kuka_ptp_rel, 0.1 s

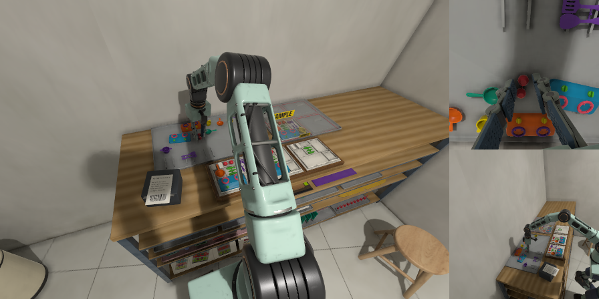R joints 10 49 15 71 -11 54 -13, 679 2 36, 13 4 -99, -32 95 -1, 30. Torso joints 264. Base. Camera -3 108 603, 67 -23 -70, -33 -94 0

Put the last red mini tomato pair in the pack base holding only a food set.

PTP_REL {A1 -0.03, A2 0.14, A3 -0.03, A4 0.00, A5 -0.02, A6 -0.15, A7 0.02}
